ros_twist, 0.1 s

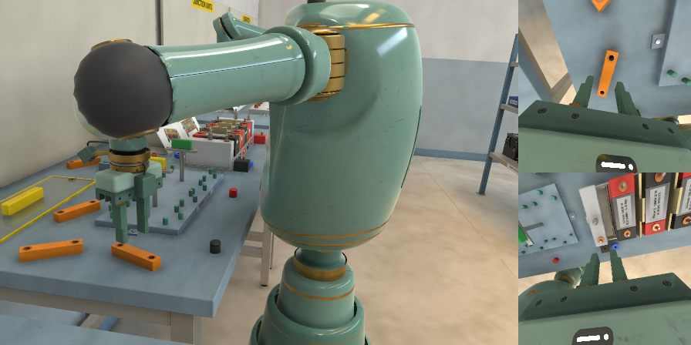R 328 -378 230, -1 0 -100, -1 -100 0, 20. L 352 253 63, 1 0 -100, -36 -93 0, 40. Base. Camera 46 879 397, 12 -95 -30, -99 -15 5

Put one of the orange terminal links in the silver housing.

right_twist: {linear: {x: 0.000, y: 0.000, z: 0.000}, angular: {x: 0.00, y: 0.00, z: 0.00}}
right_gripper: {position: 0.020}
left_twist: {linear: {x: -0.011, y: -0.010, z: -0.039}, angular: {x: 0.00, y: 0.00, z: 0.00}}
left_gripper: {position: 0.040}
cmd_vel: {linear: {x: 0.000, y: 0.000}, angular: {z: 0.00}}
